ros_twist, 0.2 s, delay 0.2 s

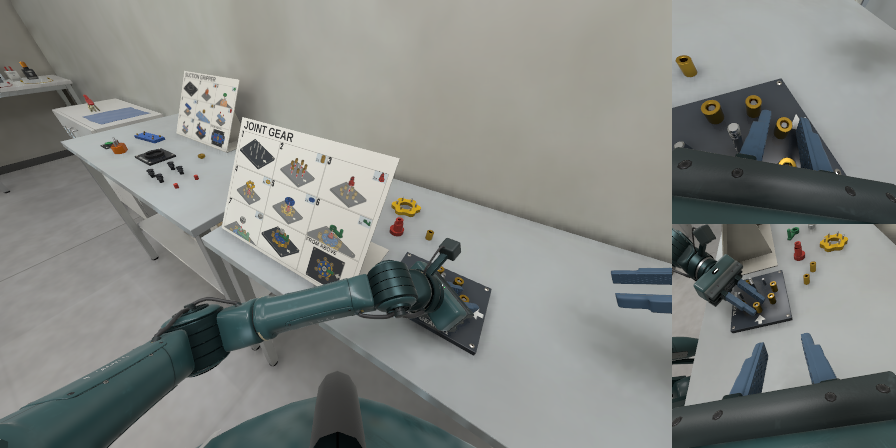R 334 -433 990, 46 67 -58, 82 -57 0, 41. L 383 -244 885, 26 -79 -55, -95 -32 0, 32. Base. Camera 114 0 1296, 77 0 -64, 1 -100 0

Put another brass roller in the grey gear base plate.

right_twist: {linear: {x: 0.156, y: 0.126, z: -0.065}, angular: {x: -0.02, y: 0.02, z: 0.02}}
right_gripper: {position: 0.041}
left_twist: {linear: {x: -0.003, y: 0.013, z: 0.072}, angular: {x: 0.00, y: 0.00, z: 0.02}}
left_gripper: {position: 0.032}
cmd_vel: {linear: {x: 0.000, y: 0.000}, angular: {z: 0.00}}
